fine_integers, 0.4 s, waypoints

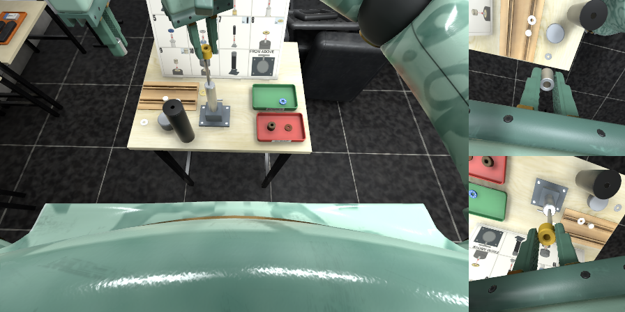R 487 61 1034, -1 -1 -100, -47 88 0, 23. L 481 237 1047, 0 1 -100, -100 2 0, 17. Base. Head 0 69. Camera 132 1 1321, 36 0 -93, 0 -100 0
48687,6126,103374,7667,-30389,109,2290,48071,23659,104722,-21958,22400,102,1708,0,0,0,9,11983

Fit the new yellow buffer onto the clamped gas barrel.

48540,6601,99956,7673,-30405,36,1913,48091,23615,104731,-21958,22403,104,1198,-16,16,-1,9,11977
